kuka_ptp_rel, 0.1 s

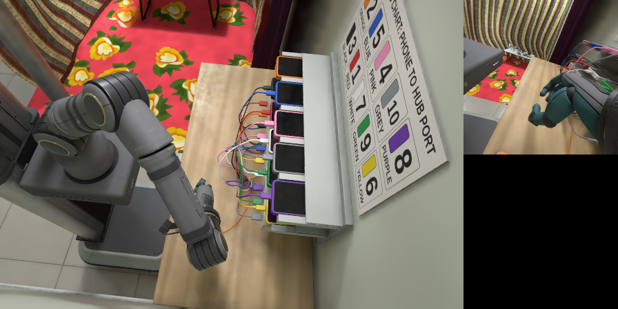R joints 5 41 -36 95 -132 -102 56, 364 -88 122, -42 23 -88, 26 96 13, 11, tips 14 22 90, 14 56 92, 6 36 62. Torso joints 528. Base. Camera 459 -325 832, -1 46 -89, 99 10 4

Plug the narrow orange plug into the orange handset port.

PTP_REL {A1 2.10, A2 3.52, A3 0.41, A4 -2.09, A5 0.04, A6 1.02, A7 -2.20}
GRIP(11.9)
